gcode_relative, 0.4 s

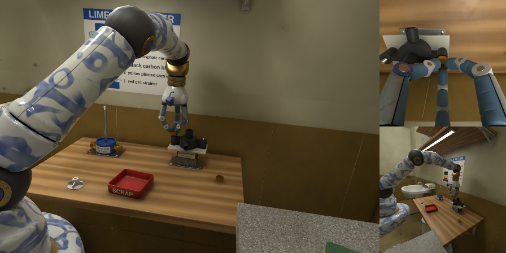R 535 -284 125, 0 0 -100, 67 74 -1, 10, tips 0 -12 145, 12 7 145, -12 7 145. Base. Camera -298 -274 414, 95 -7 -32, -5 -100 7

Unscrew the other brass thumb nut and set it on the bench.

G91 G1 X0.5 Y-0.1 Z0.3 A0.7 B0.1 C45.1 S15.9
M100 (middle) -0.6 0.4 1.0
